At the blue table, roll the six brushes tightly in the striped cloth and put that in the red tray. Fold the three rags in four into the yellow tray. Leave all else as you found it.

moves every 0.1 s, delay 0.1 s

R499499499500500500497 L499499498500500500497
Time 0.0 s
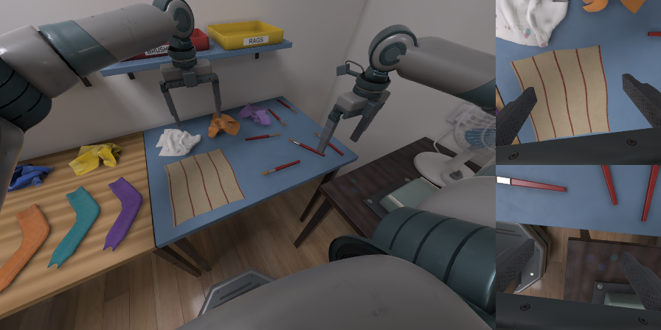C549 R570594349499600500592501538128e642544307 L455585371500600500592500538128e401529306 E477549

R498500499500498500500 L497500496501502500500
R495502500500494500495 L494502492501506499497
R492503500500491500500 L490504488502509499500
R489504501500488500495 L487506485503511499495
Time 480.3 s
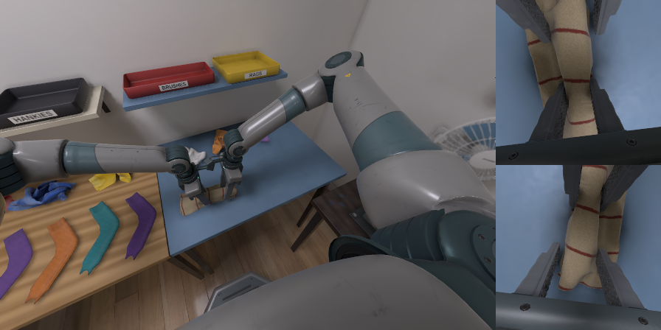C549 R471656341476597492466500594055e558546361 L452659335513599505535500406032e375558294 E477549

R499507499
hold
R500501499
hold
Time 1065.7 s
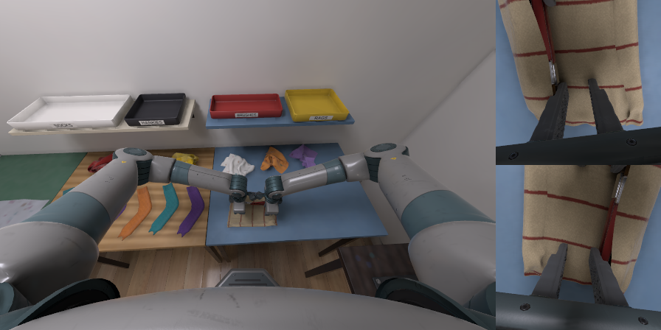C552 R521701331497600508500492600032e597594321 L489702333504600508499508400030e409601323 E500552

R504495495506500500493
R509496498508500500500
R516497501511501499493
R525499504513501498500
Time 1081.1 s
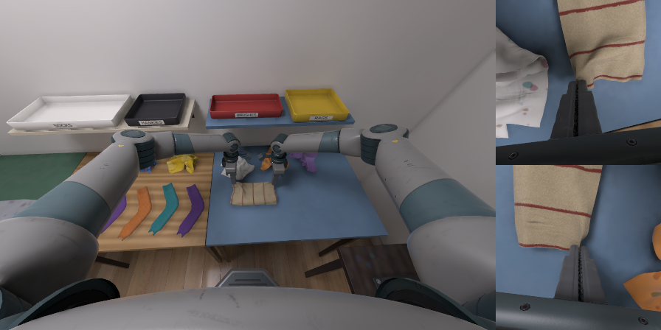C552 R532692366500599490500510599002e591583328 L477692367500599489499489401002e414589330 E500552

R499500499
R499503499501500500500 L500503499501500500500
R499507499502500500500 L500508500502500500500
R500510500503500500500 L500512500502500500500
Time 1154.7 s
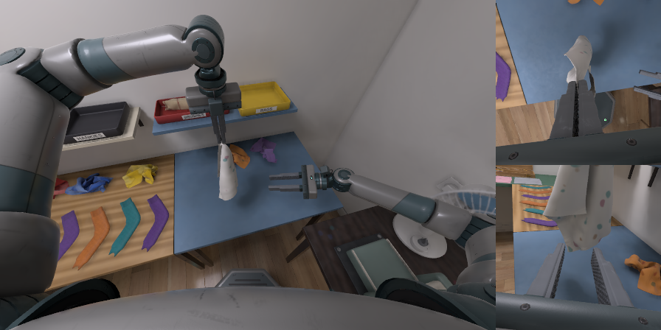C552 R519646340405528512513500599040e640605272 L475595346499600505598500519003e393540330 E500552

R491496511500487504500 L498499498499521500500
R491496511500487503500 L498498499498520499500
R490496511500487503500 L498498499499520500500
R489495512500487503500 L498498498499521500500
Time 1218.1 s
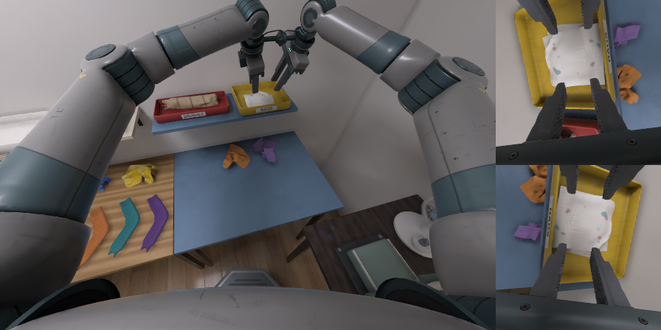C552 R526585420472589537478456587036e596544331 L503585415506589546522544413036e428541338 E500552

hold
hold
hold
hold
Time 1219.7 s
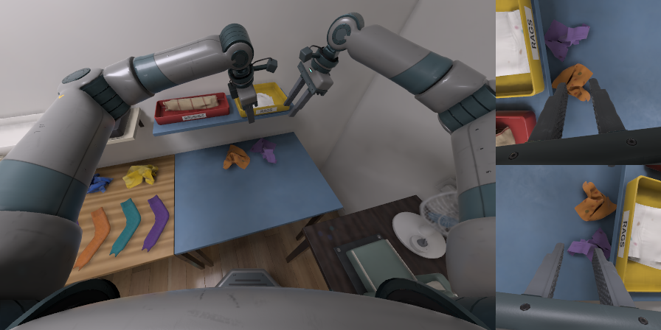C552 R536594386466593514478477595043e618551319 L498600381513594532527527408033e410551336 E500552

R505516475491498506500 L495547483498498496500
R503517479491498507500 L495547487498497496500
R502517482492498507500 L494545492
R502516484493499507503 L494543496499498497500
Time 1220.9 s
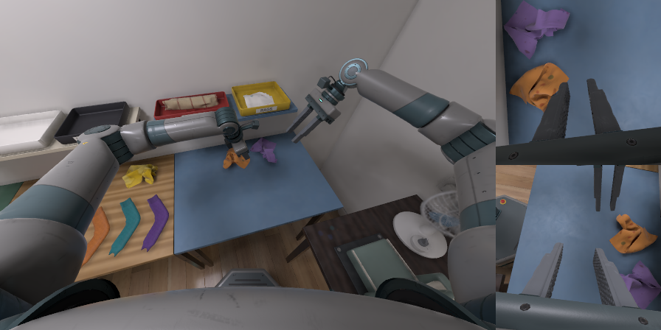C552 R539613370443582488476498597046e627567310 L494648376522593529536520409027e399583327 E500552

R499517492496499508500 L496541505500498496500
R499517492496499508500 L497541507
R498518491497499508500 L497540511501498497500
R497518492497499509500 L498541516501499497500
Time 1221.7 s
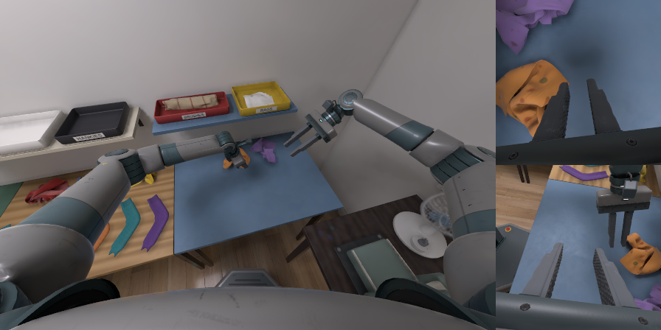C552 R538627365427566479473501596046e629581305 L492679388528591531541518411027e402600321 E500552

R495514493498498508500 L497530529501498497500e524509502
R495511494499499506500 L497523523
R497506496499500504500 L499513513
hold
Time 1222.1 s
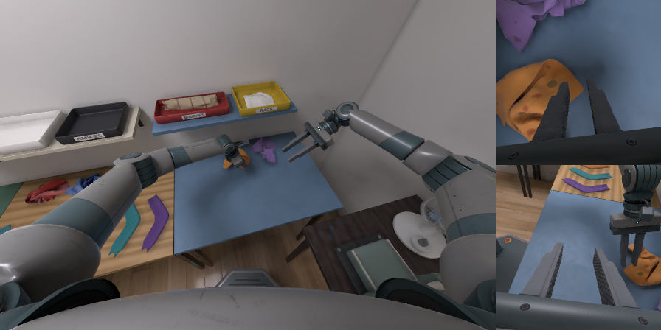C552 R537632363422558477471500596046e628587303 L491691398530590532543517412027e410604321 E500552

hold
hold
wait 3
R499499499 L500499500
R499499500
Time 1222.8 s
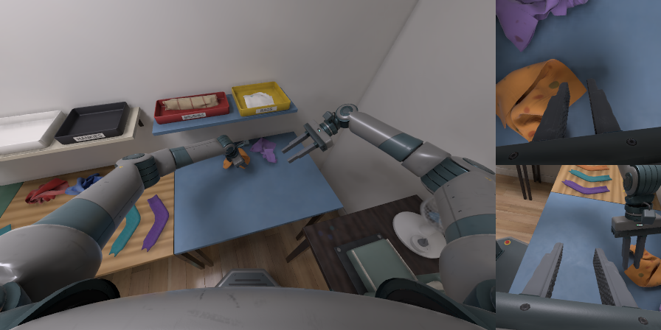C552 R536633363421557476471501596046e628588302 L491692399530590532544517412027e411605321 E500552

hold
hold
hold
L499505501498500498500
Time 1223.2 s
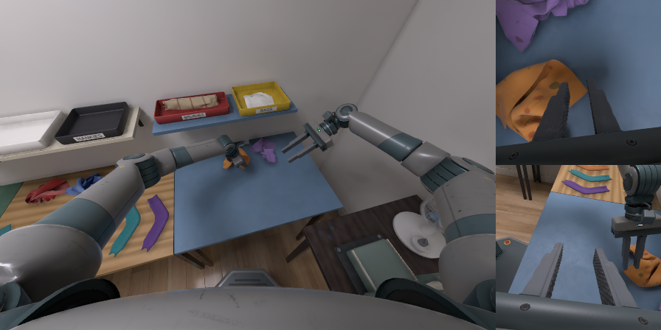C552 R536633363421557476471501596046e627589303 L492692399530590532544517412027e412605322 E500552

L499511503495500496500
L499516505492500495500
L499517505491500496500
L499515504492500497500
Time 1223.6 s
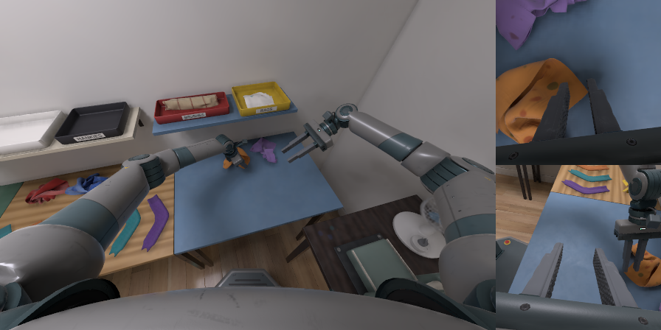C552 R537633363421557476472500596046e627589303 L492696401534590526544509411027e415606322 E500552

L499513501494500497500
L499509500
L499506499498500498500
L499502500
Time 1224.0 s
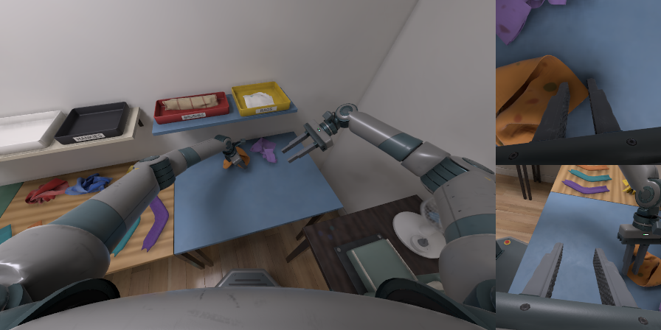C552 R536633363421557476471500596046e627588303 L491701402537591519544501410027e423608322 E500552

hold
hold
hold
L499501498500500500496
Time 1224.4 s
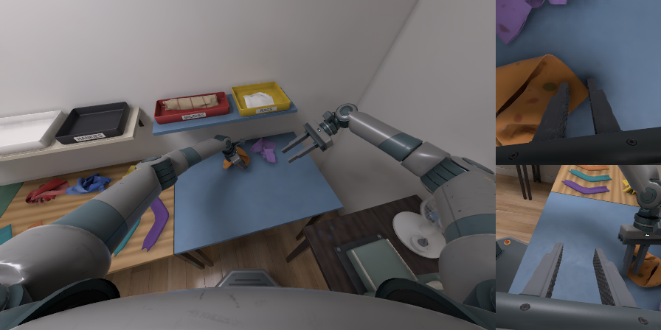C552 R536633363421557476472500596046e627589303 L491701403538591519544500410027e424608322 E500552

L499500498500500500492
L499500497
L500500496500499501497
hold
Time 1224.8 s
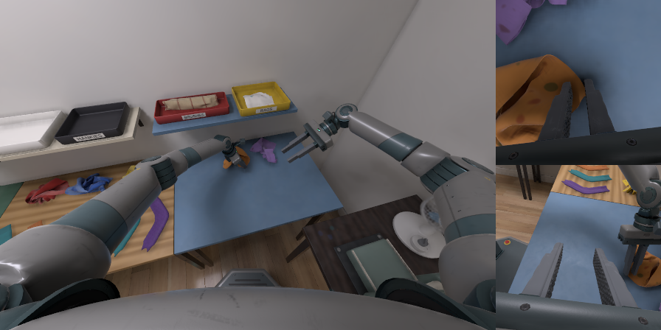C552 R536633363421557476471501596046e627589303 L492701403538591519544500410016e424608322 E500552

L500500496500500500497
hold
L500500497500500500493
L500500496500500500493
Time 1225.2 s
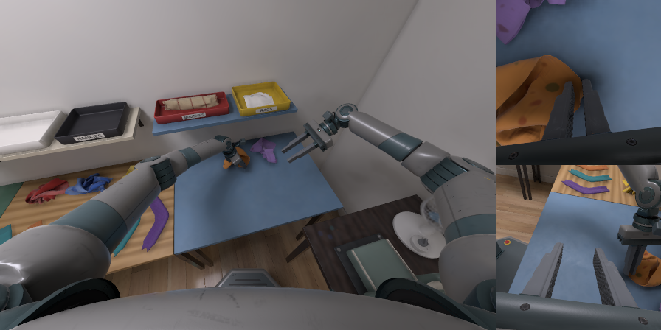C552 R536633363421557476471500596046e627589303 L492701402538591519544500410004e423608322 E500552

L500500496500500500495
hold
hold
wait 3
R498499499 L499497492501500502500
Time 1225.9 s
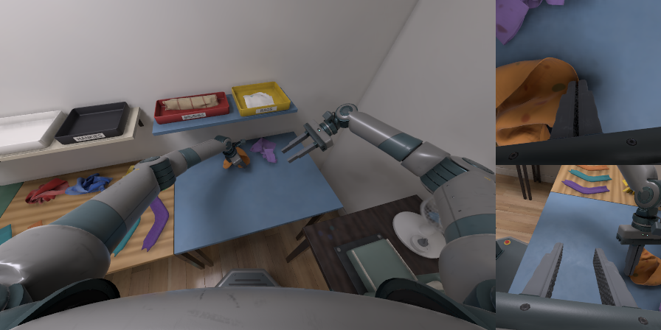C552 R536633363421557476472500596046e627589303 L492701401538591519545500411002e423608322 E500552

L498494486503500503500
R497499498500500501500 L498490481504500503500
R497498498500500502500 L497486478504500503500
R497499498 L496483476502500503500e476492499
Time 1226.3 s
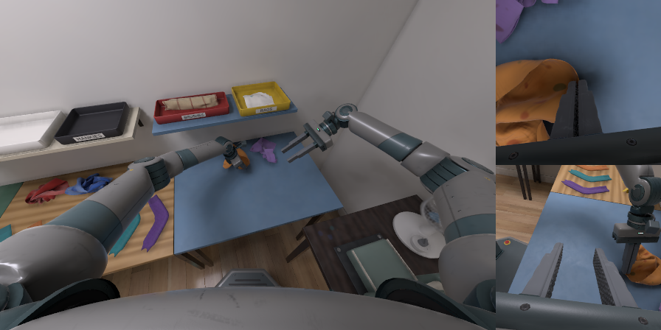C552 R536633363421557476471500596046e627589303 L492700398535591522545504411002e417608321 E500552

R497500498500500502500 L494481475501500504500
R497500498499499502500 L492478475500500504500
R496501499499499502500 L491476474499500504500
R495500499499499502500 L489472474499500503500
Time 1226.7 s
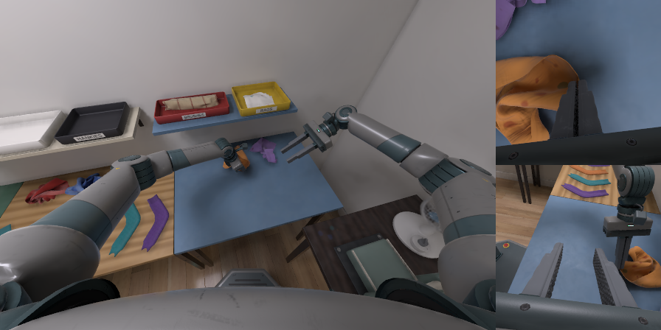C552 R536633363420554476471500596046e627590303 L490693389531592524545509411002e407605320 E500552

R494501498499499503500 L489469473499500503500
R495501498499499503500 L489467473499500504500
R495501498499499503500 L490466474499500504500
R495501498499500503500 L490465475499500504500
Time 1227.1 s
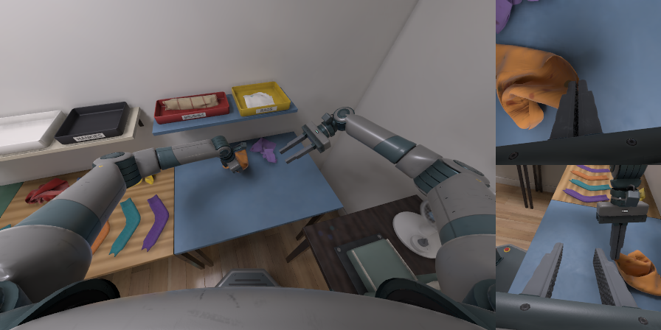C552 R534634363418551474470501595046e625592303 L487683380527593524545510411002e398601319 E500552

R494502498499499504500e494504504 L490463476498500503500e485479504
R493503498499499504500 L490461476497500503500
R492503498499499504500 L490458476496500504500
R491503498499499505500 L491456475496500504500
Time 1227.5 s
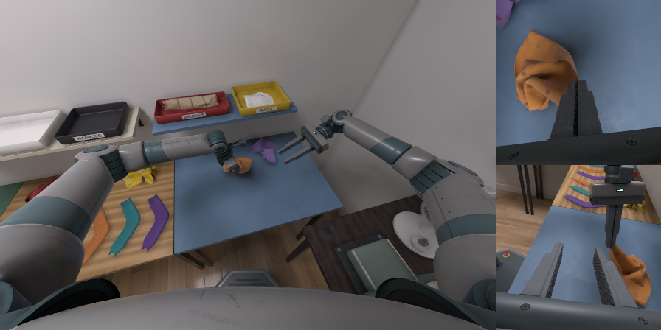C552 R532634362416547472469501595046e624593304 L483669372522595523545511411002e392593320 E500552

R491503497499498505500 L491454476496500503500
R492503497498498505500 L491452477495500503500
R491503497498498505500 L492451478495500503500
R490504498498498505500 L493452480495500503500
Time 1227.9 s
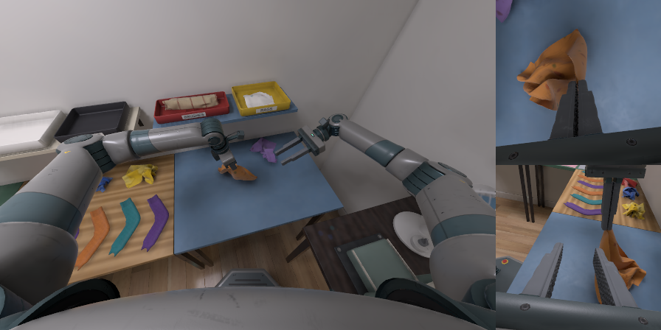C552 R530636362414542470467500594046e621596305 L480653363518597519544509411002e387585321 E500552

R490504498498498505503 L493453481495500503500e499470508
R490503497498498505500 L494453483495500503500
R490503497498498505500 L494453484495500504500
R489503497498498505500 L494452485495500504500
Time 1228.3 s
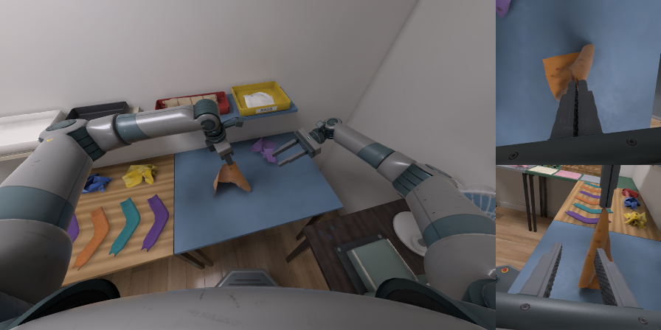C552 R526638362413535466464501593049e617600306 L477636357515598513544505411002e386574324 E500552

R488503497498498505500 L495450486496500504500
R488504497498498505500 L495450486496500503500
R488504498498498505500 L495451487496500503500
R488503497498498505500 L495453488496500503500
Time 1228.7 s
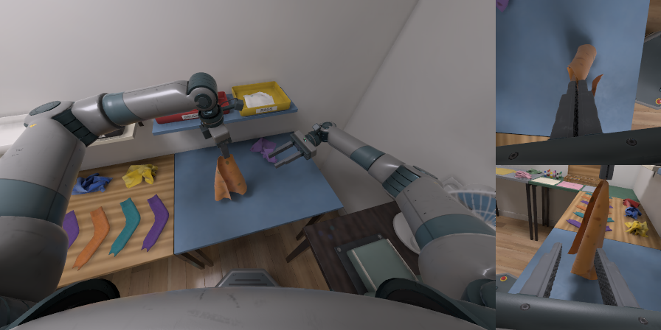C552 R522639361411528463462501592049e612603307 L476619352510599508545503410002e387563326 E500552

R487503498498498505500 L496456489496500504500
R488502497498498505500 L497460491496500503500
R489502498498498505500 L498463493497500503500e508473504
R491502498498498504500 L498467494498500503500e506468502
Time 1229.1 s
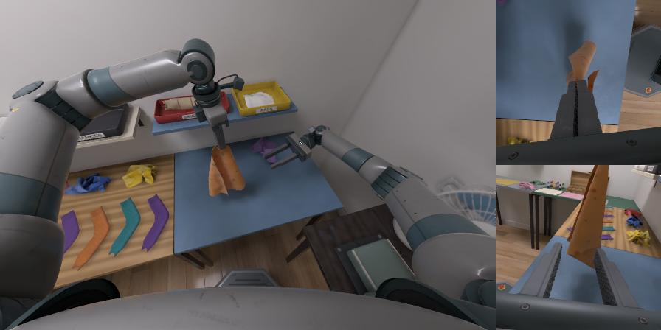C552 R518641361411521460459500591049e606607309 L474603348506600503544500410002e389553328 E500552

R491502498499498504500 L499470495499500503500e506465501
R491501498499499504500 L499473496499500502500e505471500
R491501498498499504500 L499474496499500502500e506475500
R491500498498499503500 L499477497499500502500e505476499
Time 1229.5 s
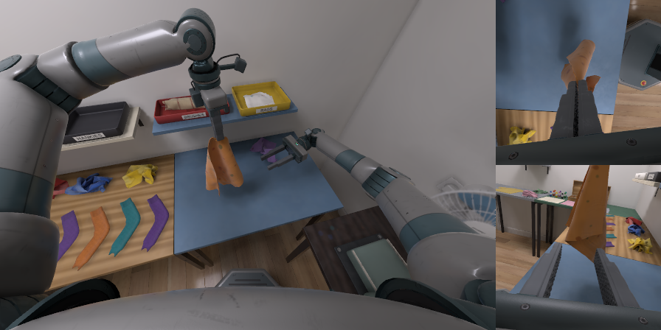C552 R515642360411516458457500590049e601609311 L474592347503600502545500410002e391541328 E500552

R492500498499498503500 L499479497499500502500e505473498
R494500498499499502500 L500482497e504478498
R495500498499499502500 L500485497499500501500e504486499
hold
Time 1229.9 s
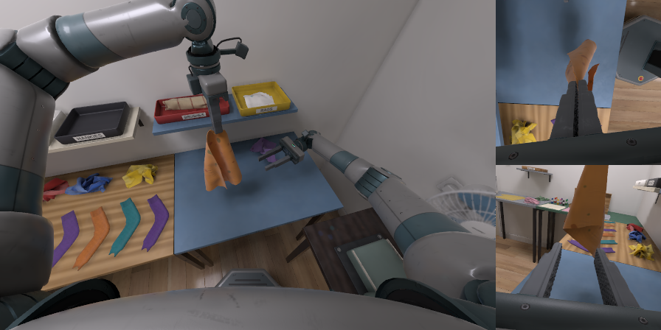C552 R512643360411511456455500589049e596611312 L474584346500600500545500411002e392532327 E500552

hold
hold
hold
hold
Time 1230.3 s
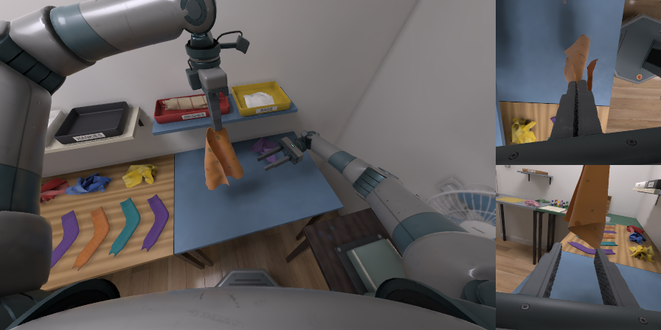C552 R512643360411510455455500589049e595611312 L474582346500600499545500410002e393530327 E500552

hold
hold
hold
hold
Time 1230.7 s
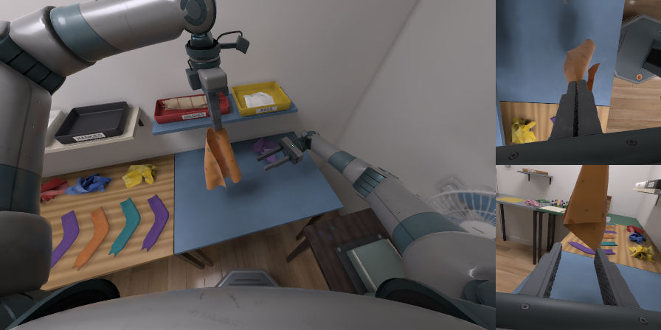C552 R512642360411510455455500589049e596611312 L474582346500600499545500410002e393530327 E500552

hold
hold
hold
hold
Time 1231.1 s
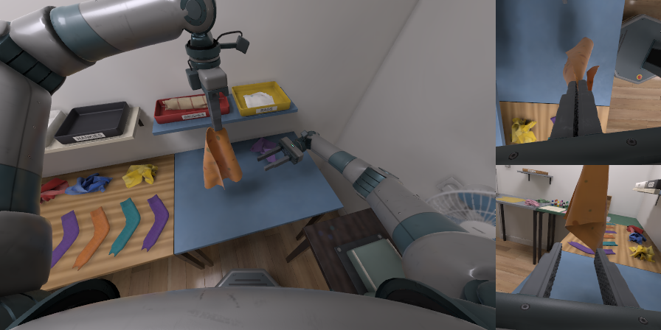C552 R512642360411510455455500589049e595611312 L474582346500600499545500410002e393530327 E500552

hold
hold
hold
hold
